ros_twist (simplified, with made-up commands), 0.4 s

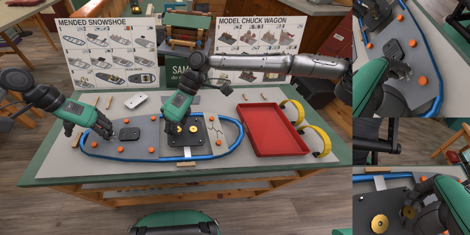R 409 -32 882, 1 0 -100, -71 71 -1, 17, tips 17 30 124, 24 61 125, 7 63 125, -10 43 56, -22 42 51. L 397 265 883, 0 23 -97, 0 97 23, 96, tips 15 12 123, 21 -106 124, 4 -106 125, -13 -107 122, -28 -104 102. Base. Head -3 43. Camera 139 -6 1277, 63 -4 -78, -6 -100 1

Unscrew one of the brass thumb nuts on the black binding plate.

right_twist: {linear: {x: -0.001, y: 0.000, z: 0.001}, angular: {x: 0.02, y: 0.01, z: 1.99}}
right_gripper: {position: 0.002}
right_thumb: {thumb_x: 0.000, thumb_y: 0.000, thumb_z: 0.000}
right_index: {index_x: 0.000, index_y: 0.000, index_z: 0.000}
right_middle: {middle_x: 0.000, middle_y: 0.000, middle_z: 0.000}
right_ring: {ring_x: 0.000, ring_y: 0.000, ring_z: 0.000}
right_little: {little_x: 0.000, little_y: 0.000, little_z: 0.000}
left_twist: {linear: {x: 0.000, y: 0.000, z: 0.000}, angular: {x: 0.00, y: 0.00, z: 0.00}}
left_gripper: {position: 0.096}
left_thumb: {thumb_x: 0.000, thumb_y: 0.000, thumb_z: 0.000}
left_index: {index_x: 0.000, index_y: 0.000, index_z: 0.000}
left_middle: {middle_x: 0.000, middle_y: 0.000, middle_z: 0.000}
left_ring: {ring_x: 0.000, ring_y: 0.000, ring_z: 0.000}
left_little: {little_x: 0.000, little_y: 0.000, little_z: 0.000}
cmd_vel: {linear: {x: 0.000, y: 0.000}, angular: {z: 0.000}}
head: {pan: 0.00, tilt: 0.00}
